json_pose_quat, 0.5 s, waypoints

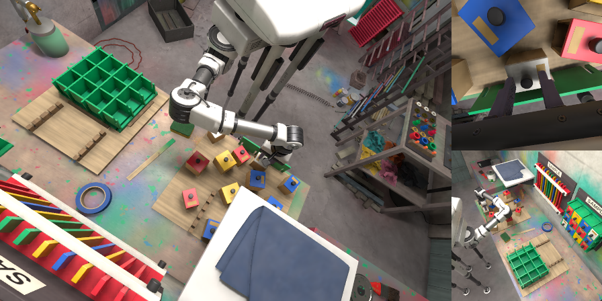R 299 452 979, 1 0 -100, 36 -93 0, 36. Base. Camera 748 466 1753, -38 -16 -91, -78 59 22
{"arm": {"position": [0.299, 0.452, 0.979], "rotation": [0.000, 0.983, 0.182, 0.003], "gripper": 0.036}, "base": [0.000, 0.000, 0.000]}

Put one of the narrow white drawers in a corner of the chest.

{"arm": {"position": [0.299, 0.452, 0.983], "rotation": [0.000, 0.983, 0.183, 0.003], "gripper": 0.000}}
